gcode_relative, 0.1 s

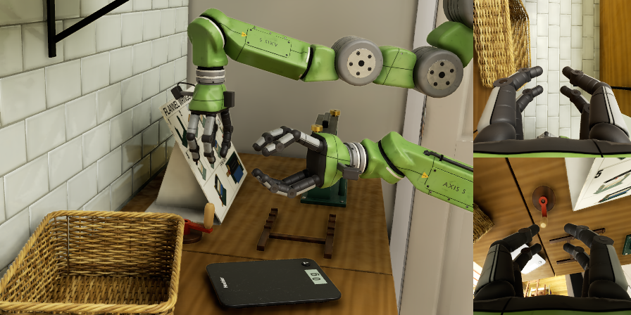R 622 -310 1091, -2 2 -100, -67 -74 0, 38, tips 18 -27 147, 18 27 147, -18 27 146, -18 -27 147. L 613 -17 1152, 100 2 1, -1 -1 100, 30, tips 19 23 147, 18 -23 146, -18 -23 146, -18 23 147. Base. Camera 998 952 1442, -32 -91 -26, -95 32 5

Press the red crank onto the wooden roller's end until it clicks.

T1 G91 G1 X9.1 Y-0.9 Z-16.4 A0.0 B0.0 C0.0 S38.3
T2 G91 G1 X0.0 Y0.0 Z0.0 A0.0 B0.0 C0.0 S30.1
